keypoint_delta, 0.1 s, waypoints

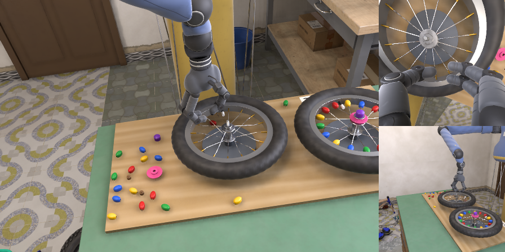R -21 674 785, 1 100 -5, -87 -1 -49, 21, tips 0 -23 159, 15 21 160, -15 21 160. Camera 789, -8 67 74, 99 11 0

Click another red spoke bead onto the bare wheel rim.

R452500435506500502496501501t500500500i500500500m500500500
